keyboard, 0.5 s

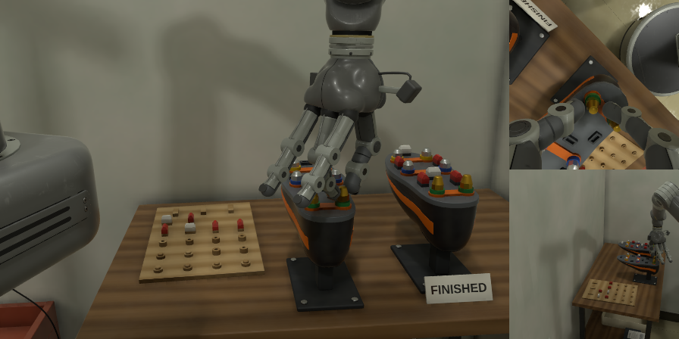R 118 239 689, -5 100 -5, -73 -7 -68, 21, tips 0 -24 176, 30 120 161, 0 20 178, -30 120 161. Base. Camera 427, -1 30 95, 100 3 0

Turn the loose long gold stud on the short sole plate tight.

> q63 x1 ring 0 2 -1
